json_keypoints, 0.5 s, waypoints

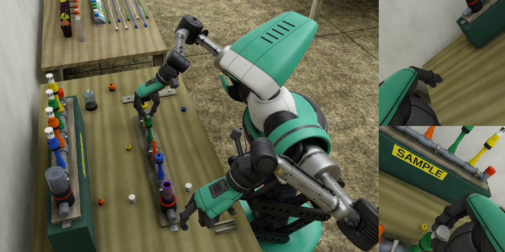R 498 -127 183, 8 8 -99, 98 -18 7, 8, tips 15 33 124, 24 54 125, 6 56 124, -10 43 56, -22 41 51. L 441 400 274, 0 0 -100, -100 0 0, 96, tips 15 12 123, 24 -105 124, 6 -106 125, -10 -40 66, -21 -39 59. Base. Camera 611 865 1001, -19 -72 -67, -96 27 -1
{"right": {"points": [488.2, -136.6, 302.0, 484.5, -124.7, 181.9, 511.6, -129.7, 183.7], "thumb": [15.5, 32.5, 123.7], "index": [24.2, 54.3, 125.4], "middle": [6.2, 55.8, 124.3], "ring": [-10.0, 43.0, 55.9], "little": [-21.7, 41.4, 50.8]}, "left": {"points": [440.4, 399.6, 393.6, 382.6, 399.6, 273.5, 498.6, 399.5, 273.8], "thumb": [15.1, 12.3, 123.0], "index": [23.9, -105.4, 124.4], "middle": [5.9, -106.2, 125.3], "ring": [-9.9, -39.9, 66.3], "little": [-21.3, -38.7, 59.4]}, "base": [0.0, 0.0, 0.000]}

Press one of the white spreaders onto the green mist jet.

{"right": {"points": [491.3, -137.0, 295.4, 488.9, -126.3, 175.4, 508.6, -129.9, 176.4], "thumb": [18.4, 59.2, 112.8], "index": [20.7, 40.8, 119.9], "middle": [5.5, 44.5, 119.1], "ring": [-10.1, 43.2, 55.7], "little": [-21.3, 41.4, 50.7]}, "left": {"points": [443.5, 399.2, 392.7, 385.4, 399.3, 272.7, 501.4, 399.2, 272.7], "thumb": [15.0, 12.0, 123.1], "index": [23.1, -105.7, 124.2], "middle": [6.0, -106.2, 125.3], "ring": [-10.0, -40.0, 66.2], "little": [-21.0, -38.7, 59.3]}}
